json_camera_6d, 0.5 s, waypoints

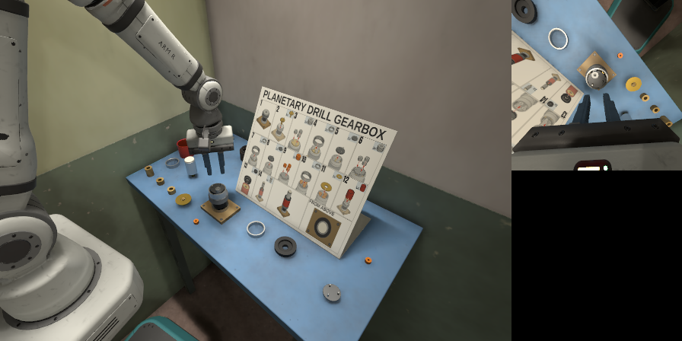R -109 -3 743, 4 76 65, -99 11 -8, 24. Base. Camera 593, -3 -78 -63
{"arm": {"position": [-0.109, -0.003, 0.743], "rotation": [0.133, 0.645, -0.752, -0.990, 0.114, -0.077], "gripper": 0.024}, "base": [0.000, 0.000, 0.000]}

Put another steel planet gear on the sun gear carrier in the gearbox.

{"arm": {"position": [-0.117, -0.089, 0.894], "rotation": [-0.394, 0.687, -0.610, -0.915, -0.229, 0.333], "gripper": 0.024}, "base": [0.000, 0.000, 0.000]}
